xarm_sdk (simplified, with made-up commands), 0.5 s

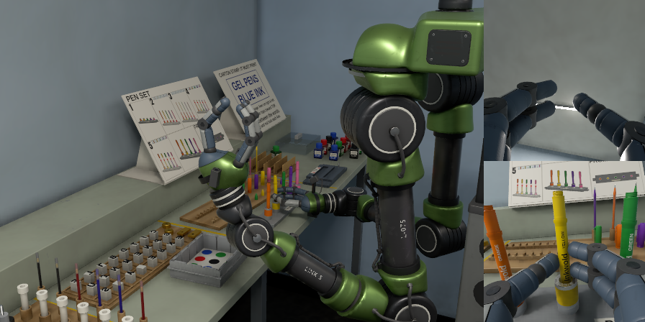R 571 -277 918, 99 12 3, 12 -99 1, 7, tips 0 -13 146, 12 12 146, -12 12 146. L 276 386 1348, -22 2 98, 95 23 21, 16, tips 0 17 145, 12 -16 146, -12 -16 147. Base. Camera -247 1141 1545, 53 -79 -30, -83 -56 0
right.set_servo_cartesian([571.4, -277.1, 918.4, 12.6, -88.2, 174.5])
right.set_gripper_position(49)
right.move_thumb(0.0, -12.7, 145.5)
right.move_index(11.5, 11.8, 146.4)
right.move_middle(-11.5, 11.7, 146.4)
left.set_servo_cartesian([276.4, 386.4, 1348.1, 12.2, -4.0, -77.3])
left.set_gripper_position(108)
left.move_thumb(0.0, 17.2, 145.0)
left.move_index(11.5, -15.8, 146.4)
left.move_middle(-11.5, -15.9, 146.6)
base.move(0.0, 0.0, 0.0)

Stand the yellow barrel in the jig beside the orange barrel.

right.set_servo_cartesian([572.2, -277.1, 918.8, 13.3, -88.2, 173.8])
right.set_gripper_position(95)
right.move_thumb(0.0, -17.2, 145.8)
right.move_index(11.5, 16.2, 146.8)
right.move_middle(-11.5, 16.1, 146.8)
left.set_servo_cartesian([276.7, 386.4, 1348.0, 12.2, -4.0, -77.3])
left.move_thumb(0.0, 17.4, 145.1)
left.move_index(11.5, -16.1, 146.5)
left.move_middle(-11.5, -16.1, 146.7)
base.move(0.1, 0.0, 0.0)
